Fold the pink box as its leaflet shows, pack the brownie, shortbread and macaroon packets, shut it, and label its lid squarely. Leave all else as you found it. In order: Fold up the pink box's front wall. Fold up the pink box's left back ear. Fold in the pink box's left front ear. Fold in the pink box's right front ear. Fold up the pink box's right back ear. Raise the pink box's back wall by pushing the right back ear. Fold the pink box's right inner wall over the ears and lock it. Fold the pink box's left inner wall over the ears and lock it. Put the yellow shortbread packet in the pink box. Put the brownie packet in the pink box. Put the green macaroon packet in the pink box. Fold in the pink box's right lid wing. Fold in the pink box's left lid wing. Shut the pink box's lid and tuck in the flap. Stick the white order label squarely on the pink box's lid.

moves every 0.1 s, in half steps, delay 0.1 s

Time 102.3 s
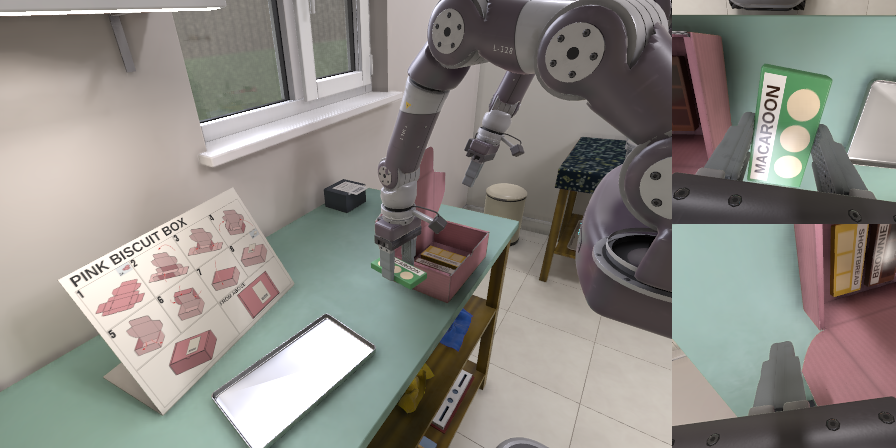C528 R586607493467594501437479425000e619494458 L525620415499600499425499434056e543503384

L589498606502488501500
L588498607502488501500
L588498607503488499500
L585504604503488499500
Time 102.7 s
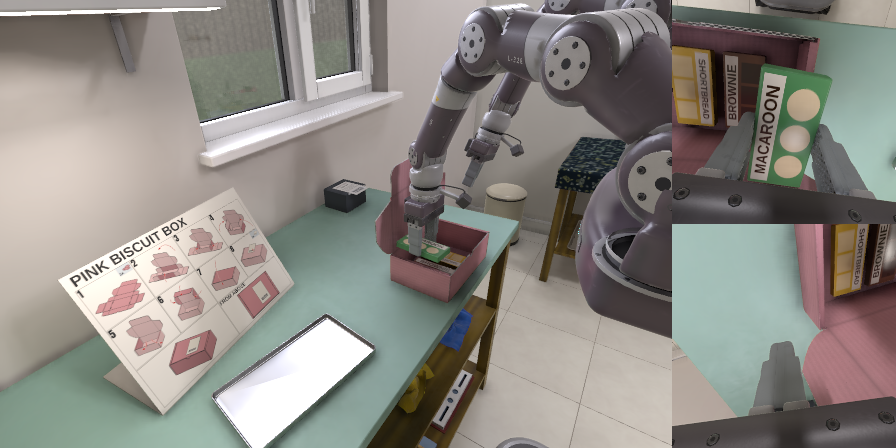C528 R586607493467594501437479425000e619494458 L543620437499600499431499428056e557508395

L569536579503490499500
L545572551
L523594524
L508594507
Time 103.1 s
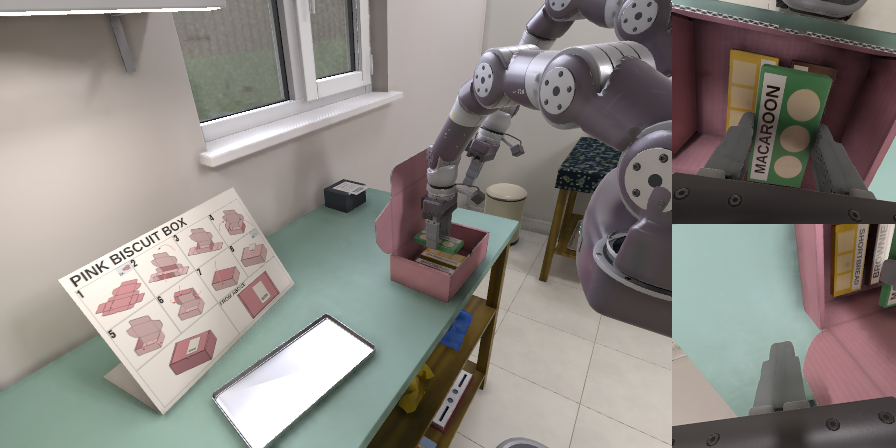C528 R586607493467594501437479425000e619494458 L556630452500600499435499424056e566522403

L503568499
L501538498
L501514498
L501504498502500501508
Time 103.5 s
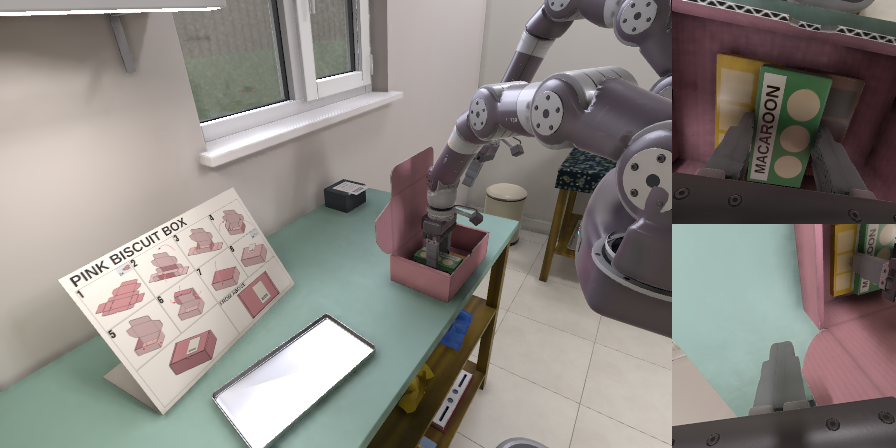C528 R586607493467594501437479425000e619494458 L556642453500600500435500424056e567536404

L501498498
L501494498
L501472498
L499446497500500500503
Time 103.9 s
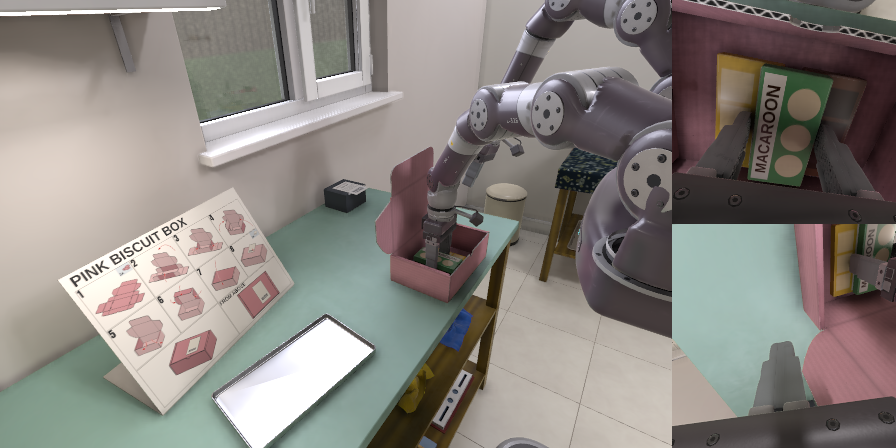C528 R586607493467594501437479425000e619494458 L556642453500600500435500424064e567536404

L499416497
L498402493500506500503
L490414481506524500500
L481442470513542500503
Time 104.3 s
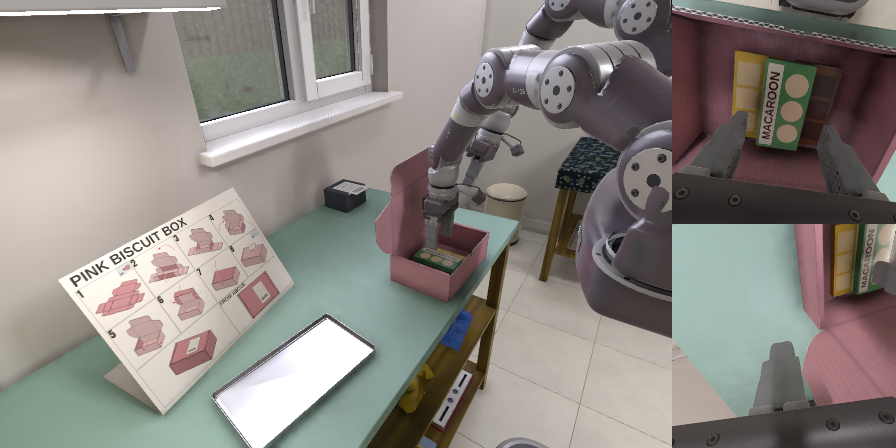C528 R586607493467594501437479425000e619494458 L556625452500600501432501426070e567522403

L473470462517554500500
L472486460517560500503
Re500502500 L471496457519562501500e467466479
L473498458519562501500e464474476
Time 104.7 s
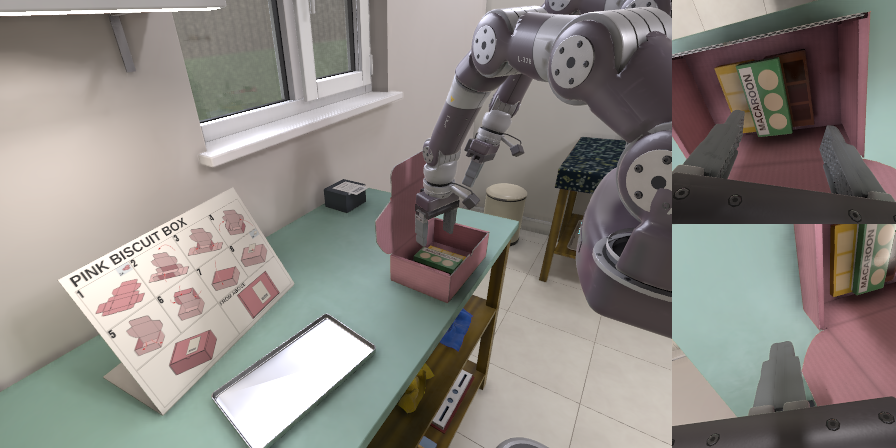C528 R586607493467594501437479425000e619494458 L550620445502599514409508458076e563509397

L472498460518562503500
L473498458518562503505
L473496458521562501500
L473500458519564501503
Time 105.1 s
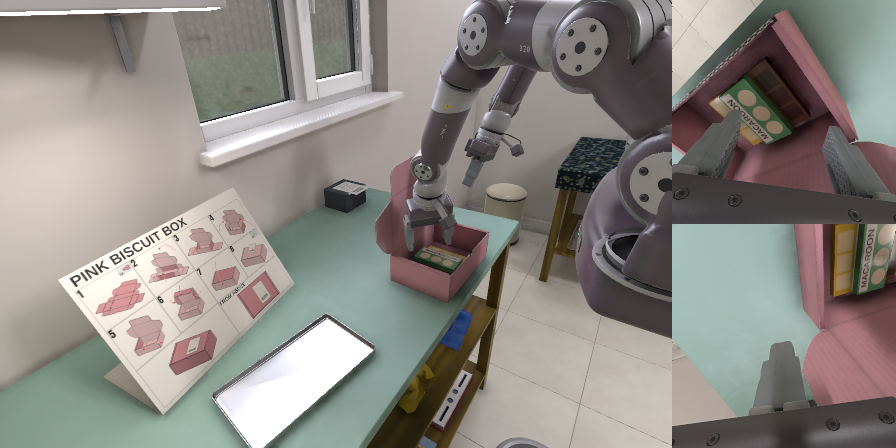C528 R586607493467594501437479425000e620494457 L545620437509597525400509502081e556505390

L472500460519564501500
L472498460521564501500
L473498458521562501500
L474498460519558501500
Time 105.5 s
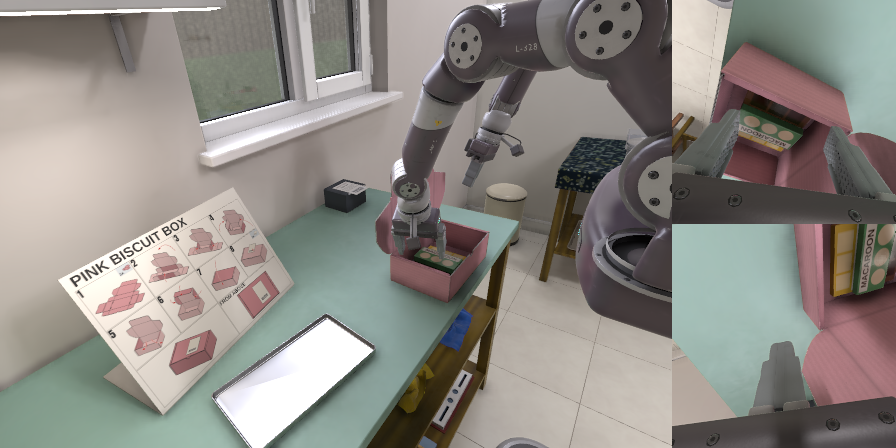C528 R586607493467594501437479425000e620494457 L539620429521593532411504546084e548508381

L484498475513538500500
L493498489504516501503
hold
hold
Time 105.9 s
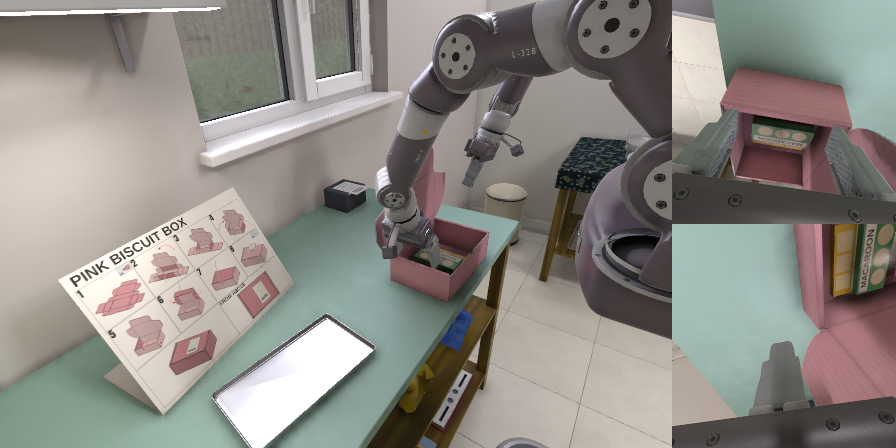C528 R585607493467594501437479425000e620494457 L536620424528591532424500565087e544510376

hold
hold
R494522470500500500533 L506530502
R489548445500500500540 L511558506
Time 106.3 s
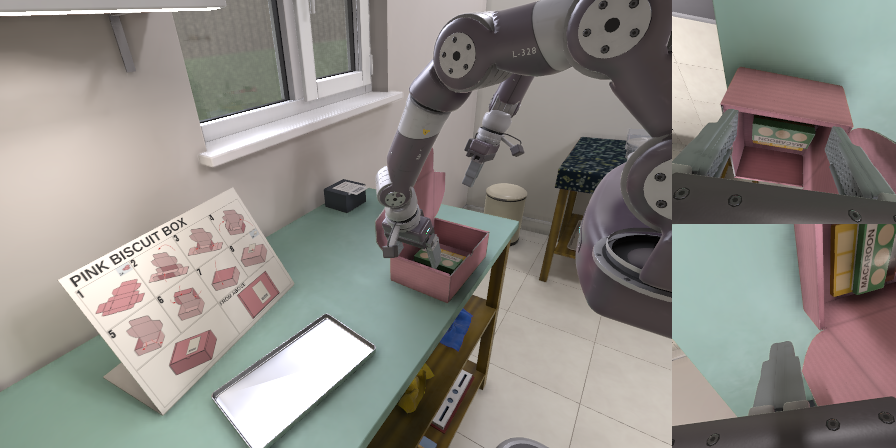C528 R585607493467594501437479425000e620494457 L536620425527591532424500565087e544510376

R484556439499502502540 L511560506
R485542454497502507496 L509540505
R489498502494502515500 L506520502
R492454555492504521475
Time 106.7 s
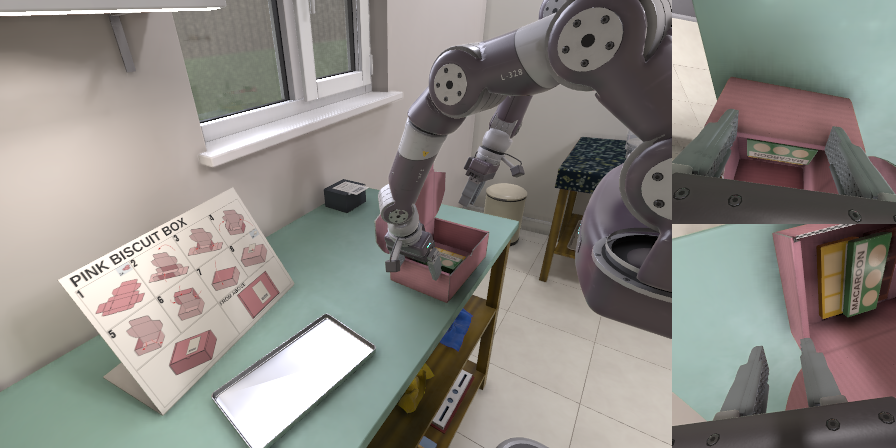C528 R582617482464593500437476426033e617500455 L537630427527591533424499565086e544518379

R492432585492504522500
R485432591492504522493
R463452582494502517500
R438474569496502511500
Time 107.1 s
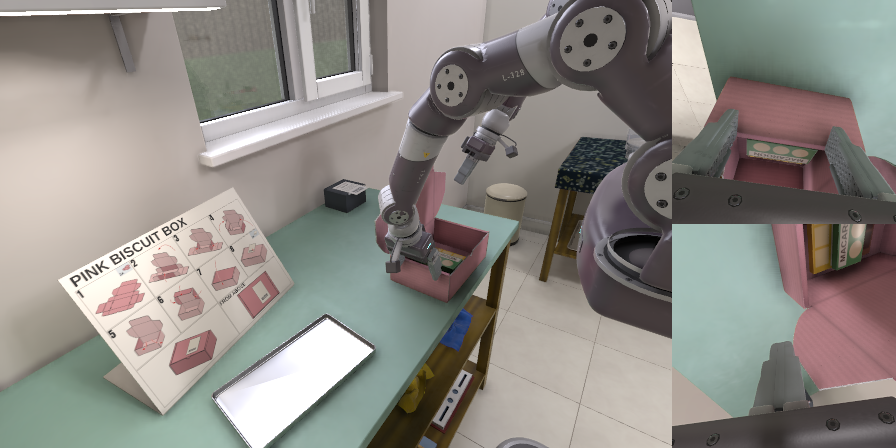C528 R580605499450587496440462429000e622499461 L537630427527590533424499565086e543519379

R422492531
R425500489
R469502458
R516502444
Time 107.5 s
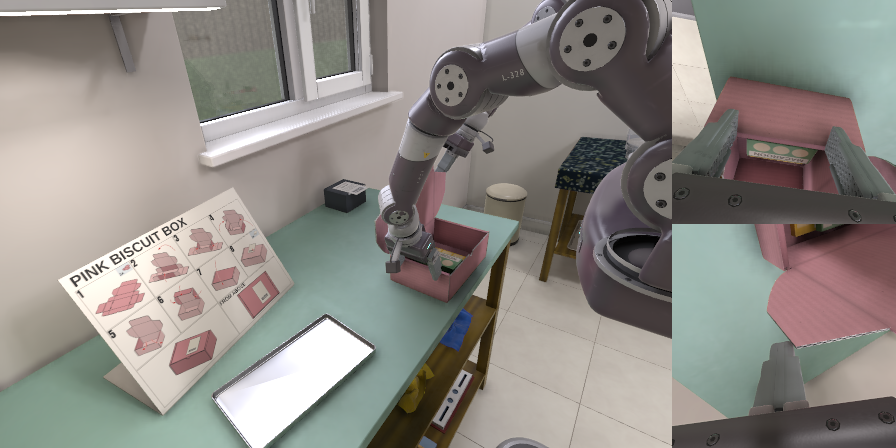C528 R565604503448585495441459430000e617504463 L537630427527590533424499565086e543519379

R540504438503500503500
R538508433503502503500e517472478 Le501508503
R525512426503502503500
R512516421504502506500
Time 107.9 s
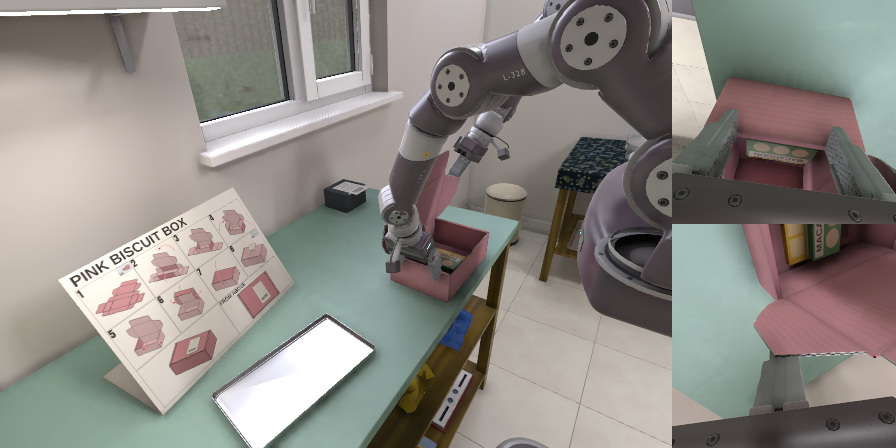C528 R573604492446584498441460430000e619499459 L537630427527590533424499565086e543519379

R491520422504502506500
R472520426504504506500
R451518437504504506500
R438514449504504506500
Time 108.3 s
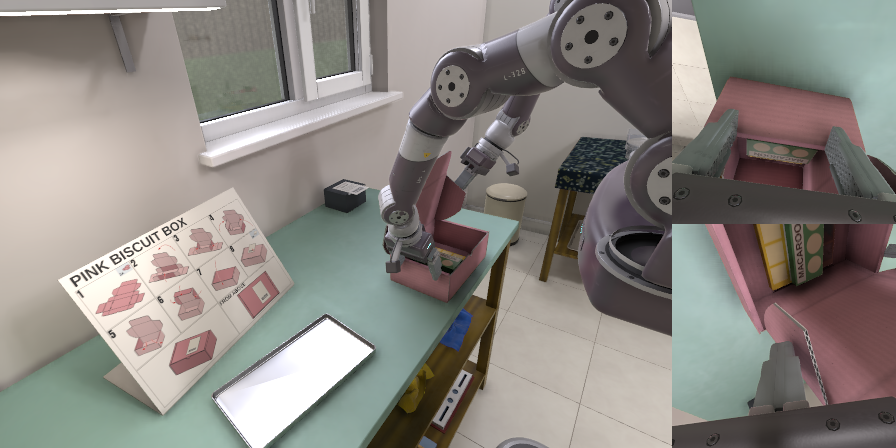C528 R570607478442581502441460430000e618497451 L537630427527590533424499565086e543519379

R431512468504502506500
R430508487
R440506506
R453504517
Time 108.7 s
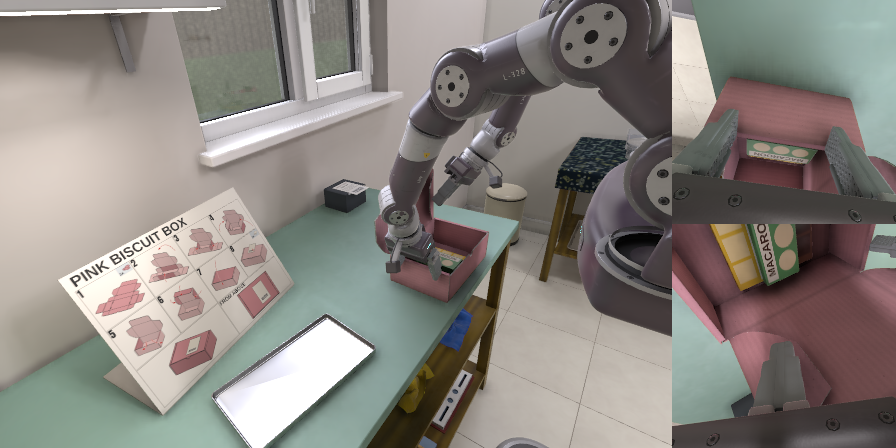C528 R556610473440579505441460430000e611501445 L537630427527590533424499565086e543519379

R470500519
R484498509
R519500473502498501500
R548500441503492499500
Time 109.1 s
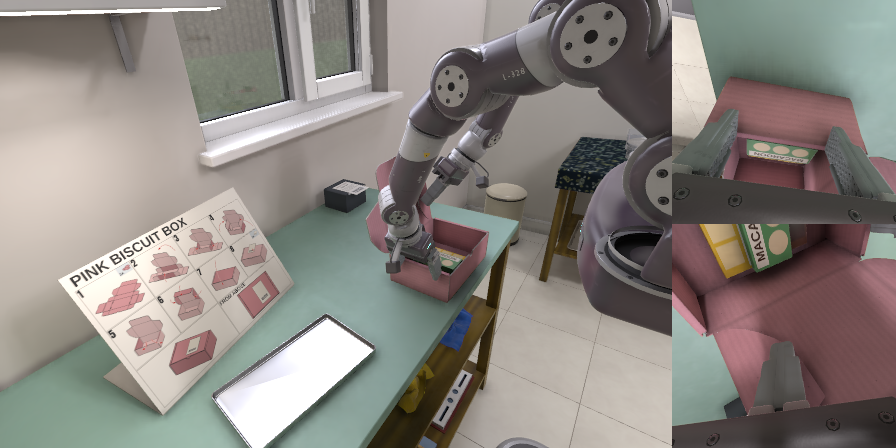C528 R551610475439579505441459430000e607503447 L537630427527590533424499565086e543519379

R561504439507476492500
R557508455511458487500
R553512473513446483500
R549512484513442483510
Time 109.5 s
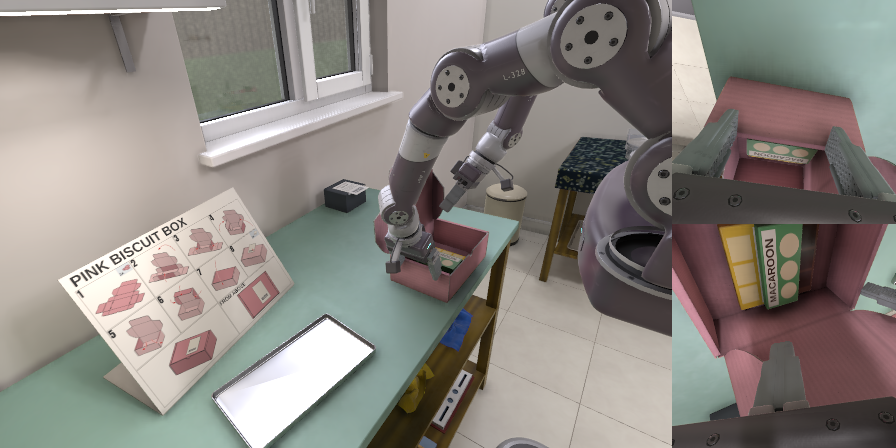C528 R563611464444583498455467417000e612500443 L537630427527590533424499565086e543519379

R546514491514440486507
R544512497515440488509
R543512505514438490500
R542510513515438495513
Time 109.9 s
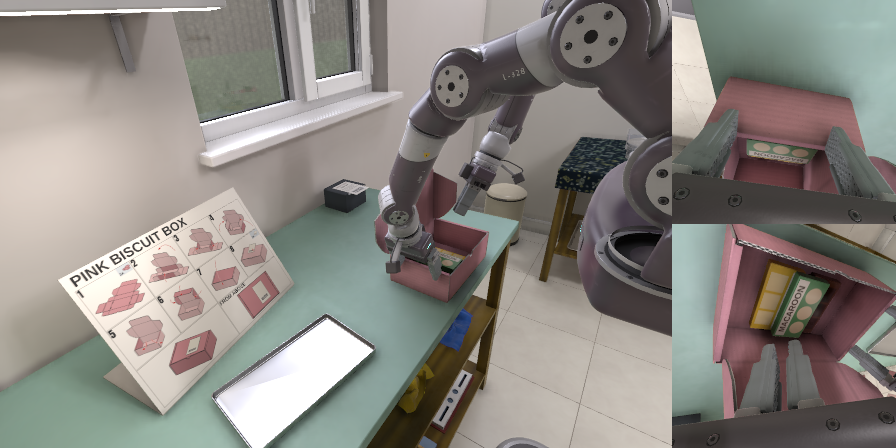C528 R572614463456588486491480402013e613500447 L537630427527590533424499565086e543519379

R540510519513438499500
R540508525512440502514
R538508529511440506500
R533510532511440506527
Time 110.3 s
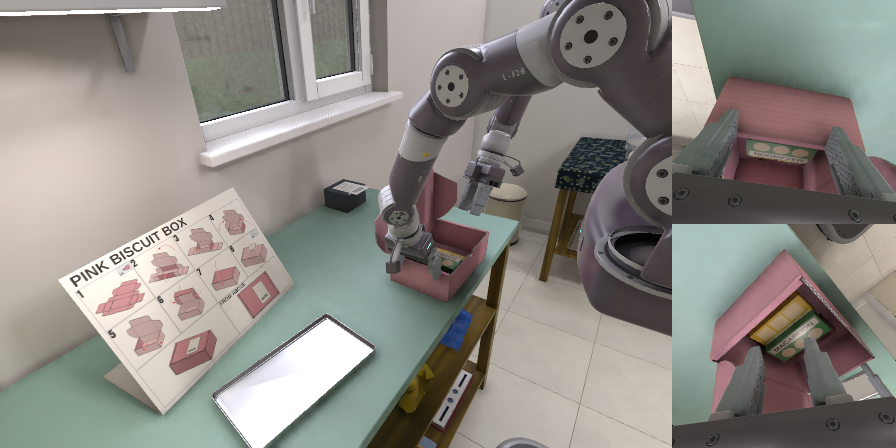C528 R580616468464590476535489407039e615502453 L537630427527590533424499565086e543519379

R520516533511440506500
R504524529511444506520
R485542518508458507500
R472558507506470507500
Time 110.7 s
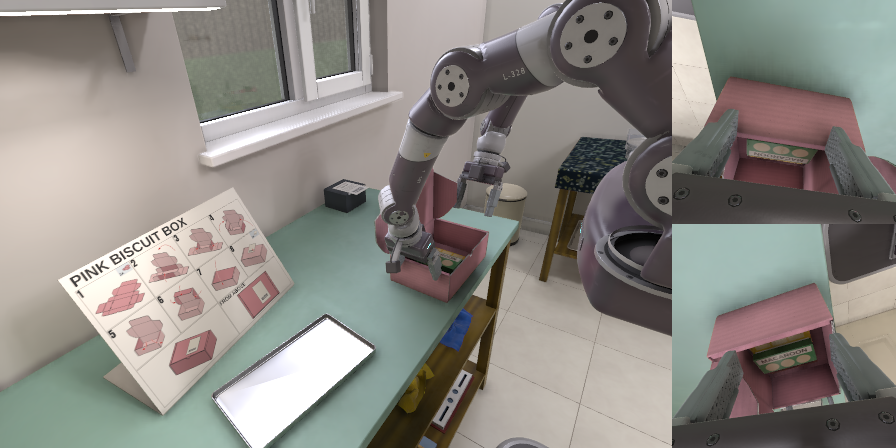C528 R583620475471591469570497429086e616508459 L537630427527590533424499565086e543519379

R475556497503486503500
R486544493502496501500
R494524493
hold
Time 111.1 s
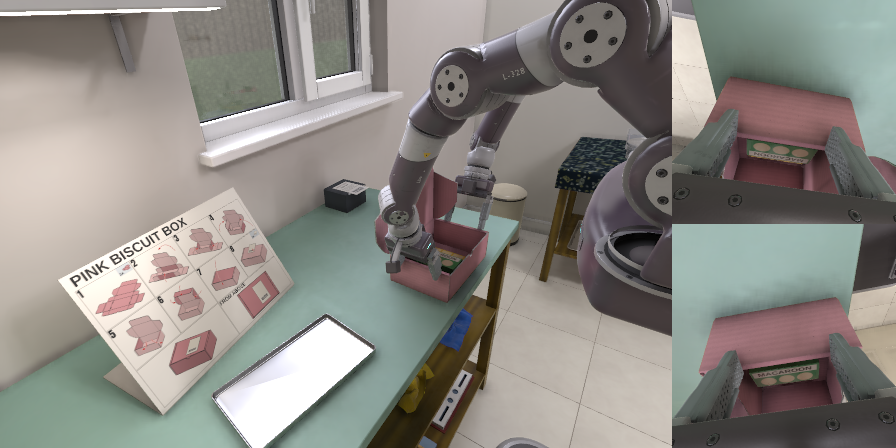C528 R579630475472590468577501436086e612519461 L537630427527590533424499565086e544519379

hold
L491474484497494497484
L478442473498486493473
L468432477500470489500
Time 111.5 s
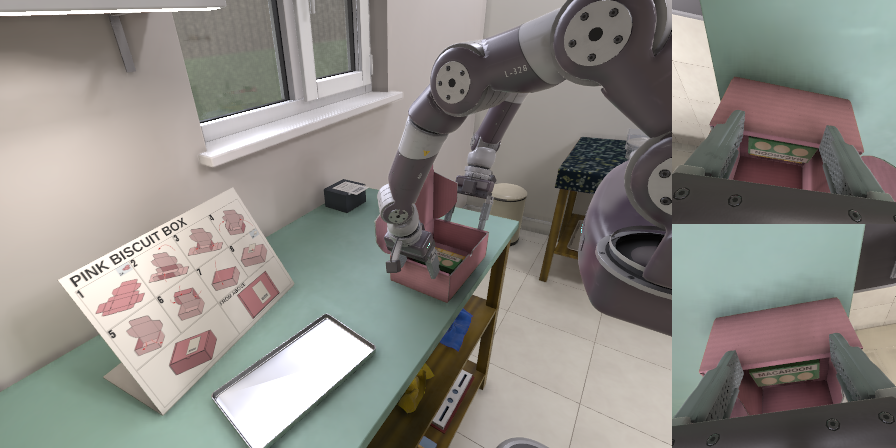C528 R579630475472590467577501436086e613519461 L536626425528590533422501562061e543518378

R498514495 L468450484498456482490
L467464492498448478500
L467470496498446476490
L468474499498444476500
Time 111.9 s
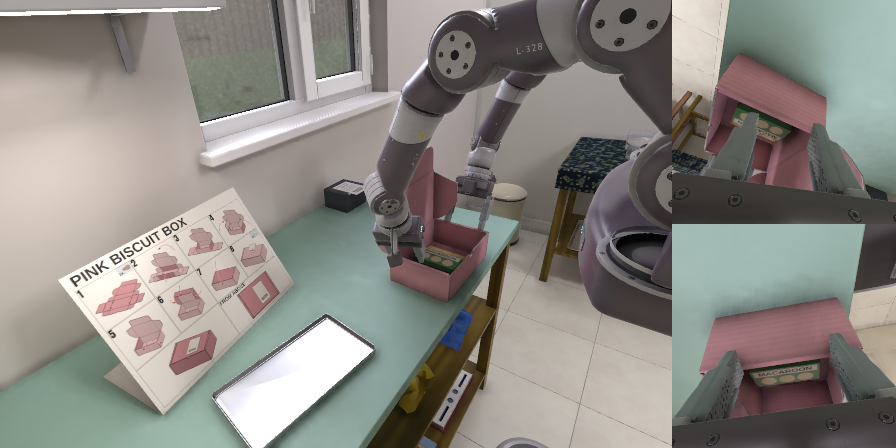C528 R579630475472590467577501436086e612519461 L529616422527587542407512535039e540509371

L468474499498442476491
L467476498500442477500
L468476499499444478490
L468476499499444478500
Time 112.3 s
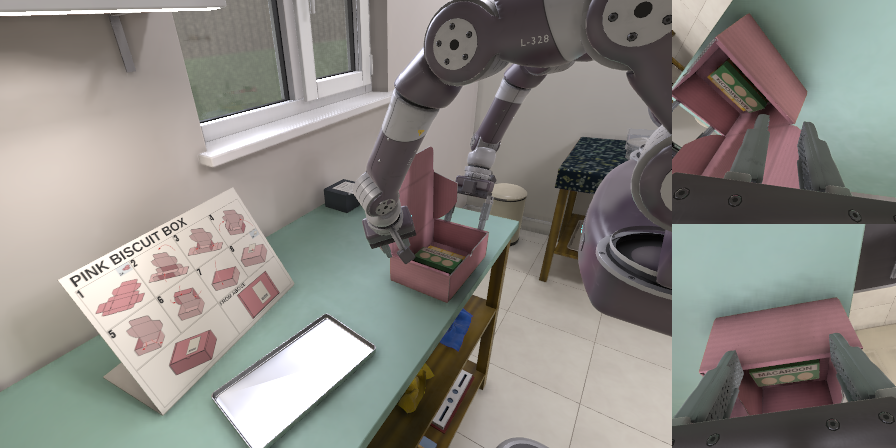C528 R579630475472590467577501436086e612519461 L523611421522582552404529495020e538506367

L468474499498444476491
L469476497498444476500
L468476499499446478495
L467476503499446478500
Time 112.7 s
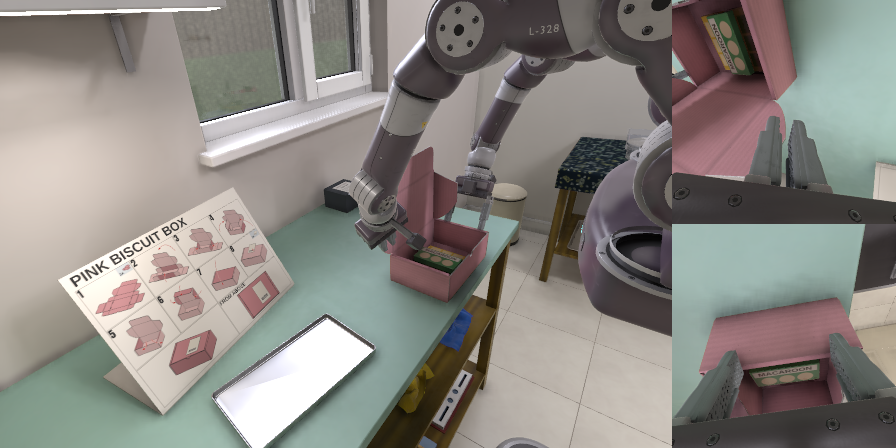C528 R579630475472590467577501436086e612519461 L516606421513580559420544459003e537502364

L462480509499452480495
L451488533499464485500
L446496554499476491500
L468502569
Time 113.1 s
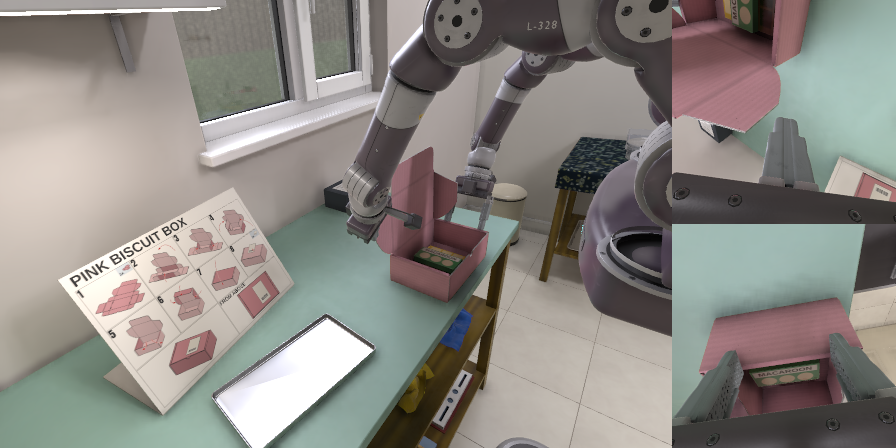C528 R579630475472590468577501436086e612519461 L508602425505579561442553437000e536500364

L502506569
L535504532502500501500
L555502491
L567504469501500503500
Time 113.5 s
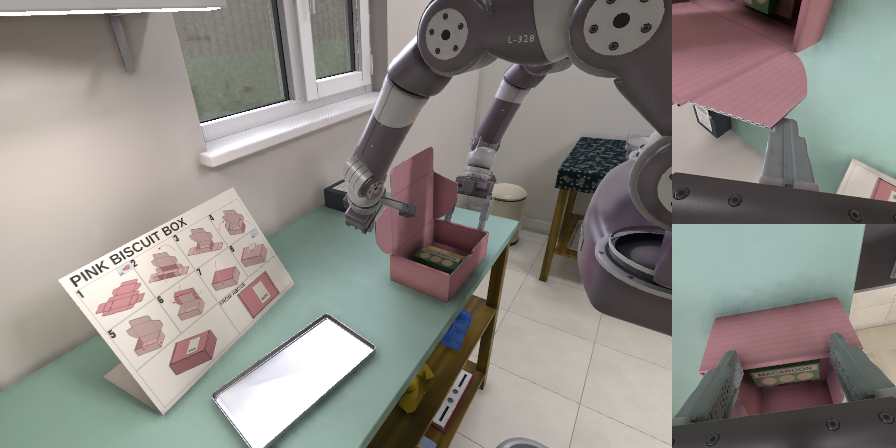C528 R579630475472590467577501436086e613519461 L509603434504579562445553435000e537503370

L570508473503500503500
L572512484503498503500
Re488502508 L573514497504496506500
Re489502507 L570516518504496506500e550508508
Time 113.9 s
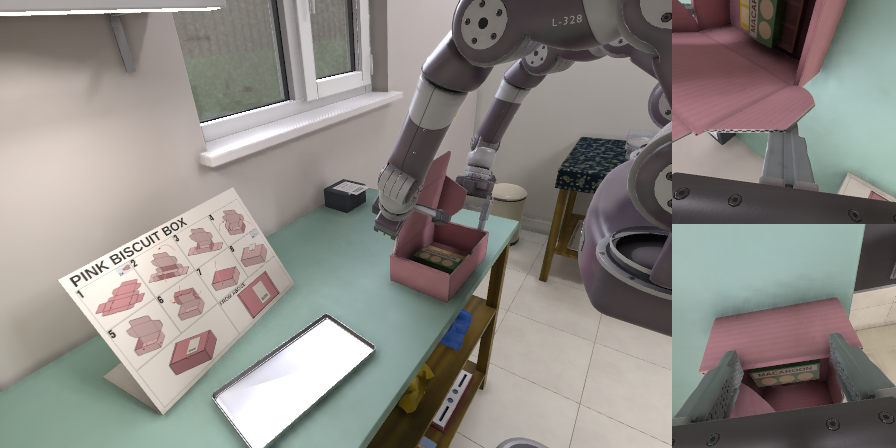C528 R579630475472590468577501436086e612519461 L523604429500577563445553436000e546501366

L563518536504496506500e543514522
L549516557504496506500
L536514565504496506500
L520506548
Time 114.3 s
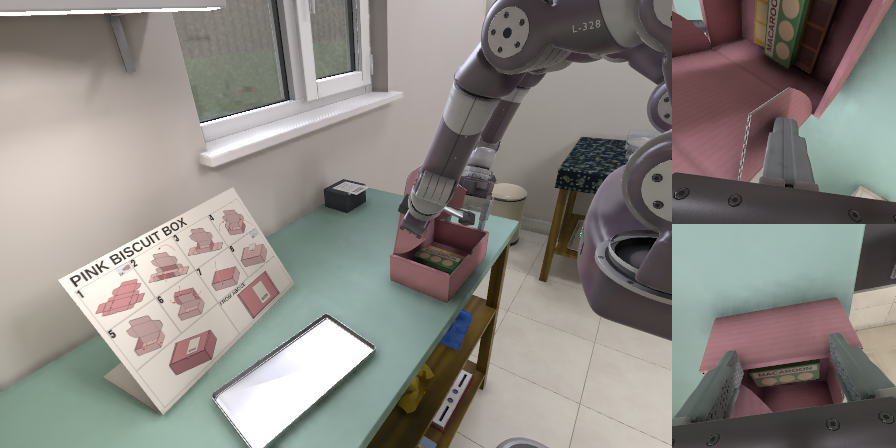C528 R579630475472590468577501436086e612519462 L535607438494575566445553435000e556504369

hold
hold
hold
hold
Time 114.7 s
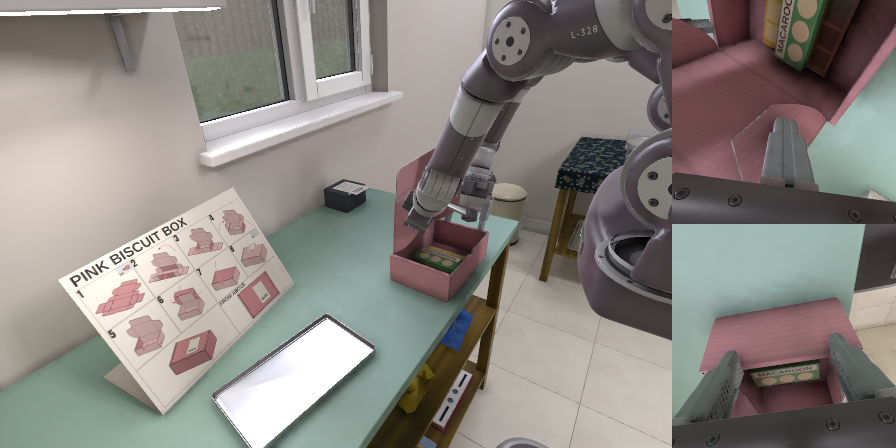C528 R579630475472590467577501436086e612518462 L537608442493575566445553435000e559507371

hold
L495504530502500501500
L488506555503498503500
L480508559
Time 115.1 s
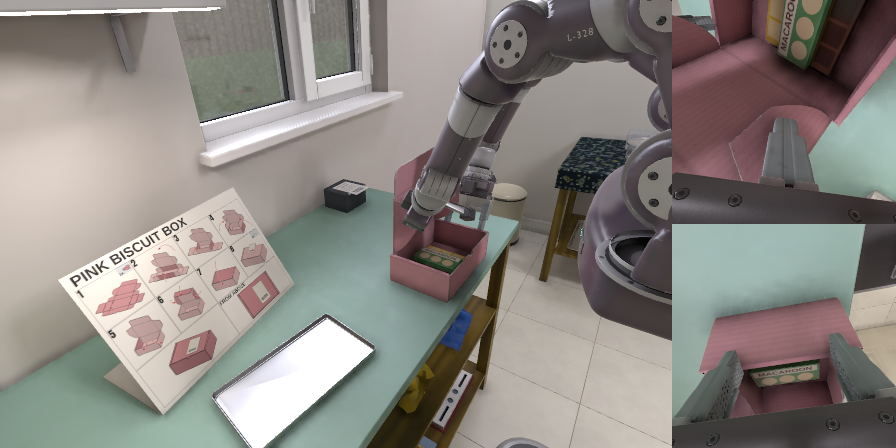C528 R579630475472590468577501436086e612519462 L537609445493574567445553436000e559508372

L474506546
L474502529
L486498514501500496500
L528496487499500480500
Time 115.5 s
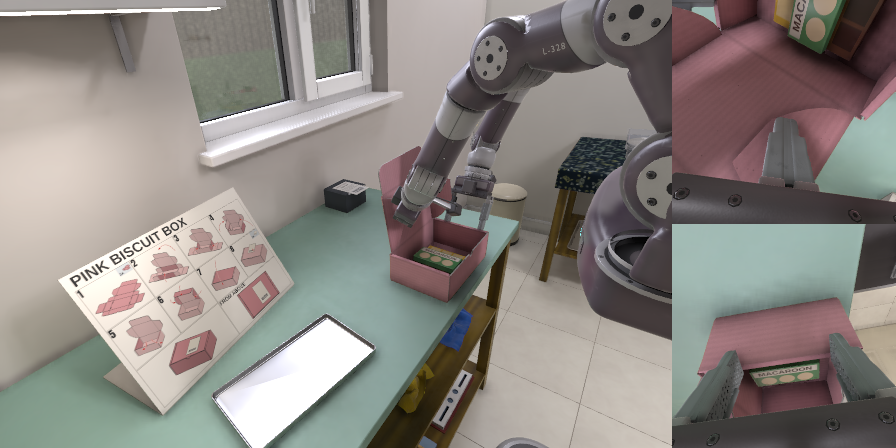C528 R579630475472590467577501436086e612518462 L532609454492574567445553435000e556512378

L566488467495498466500
L573456470494498464500
L559424486496498471510
L540402500498498478507
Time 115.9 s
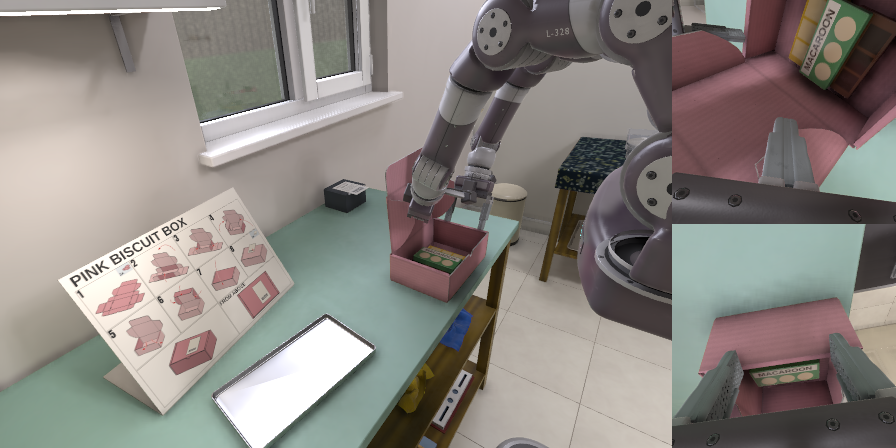C528 R579630475472590467577501436086e612519462 L543603449506575565457561433000e556504378

L526396510497500484523
L515394518498500489500
L505394526496500492540
L496400533496508500540
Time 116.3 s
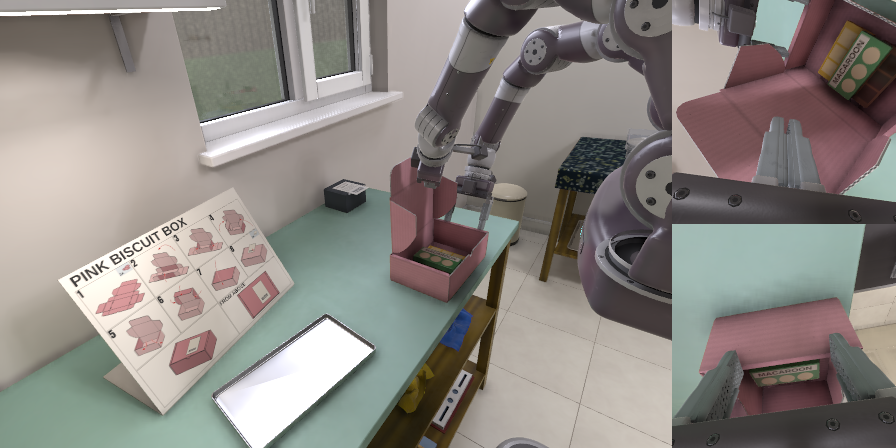C528 R579630475472590467577501436086e612519462 L549582451513575565464564432004e559487375

L488410538495520509540
L483436539493532519536
L479464533491540529521
L479482528489546534500
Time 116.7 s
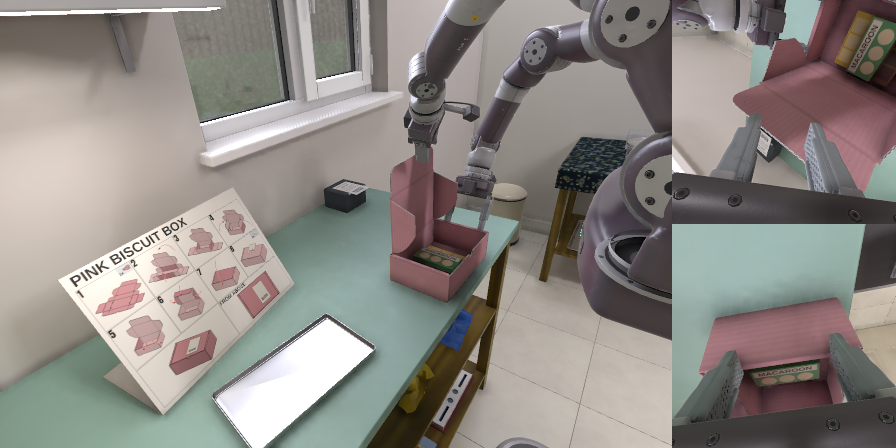C528 R579630475472590467577501436086e612519462 L546566458516579559448557436044e560479374

L478490526489546536526
L478494524490546539500
L478494524489546541506
L480496525488546543500
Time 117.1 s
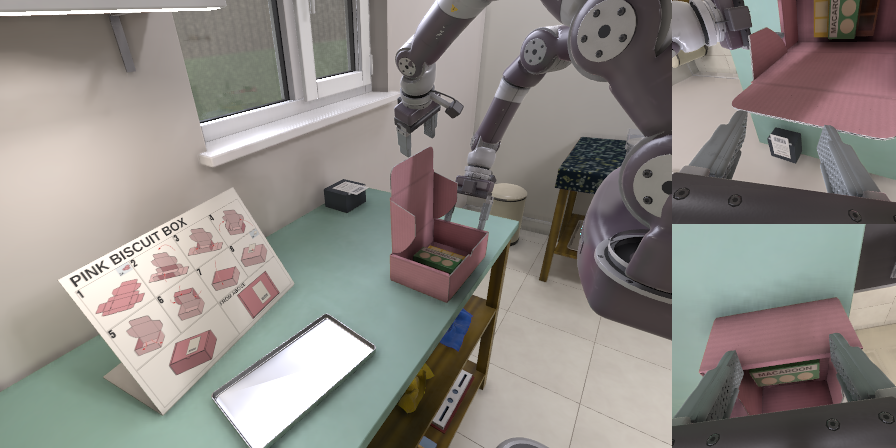C528 R579630475472590467577501436086e612518462 L542564464511588547417534455076e560482380

L480496525488544545506
L480496525485544546500
L478494524485542546506
L478494524485540546500
